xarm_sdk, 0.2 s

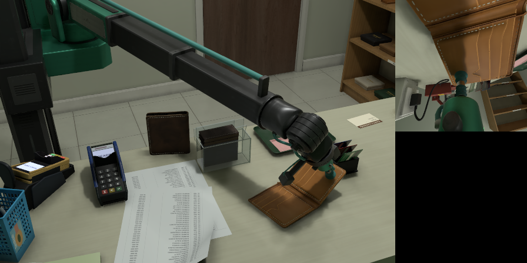R 535 -958 55, 52 17 -83, -31 95 0, 0. Camera -2 -1644 696, 25 81 -53, 95 -31 -3
arm.set_servo_cartesian([535.2, -957.6, 55.1, 179.7, 33.5, -162.1])
arm.set_gripper_position(0)

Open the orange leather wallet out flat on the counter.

arm.set_servo_cartesian([545.2, -957.7, 43.8, 179.8, 24.2, -162.2])
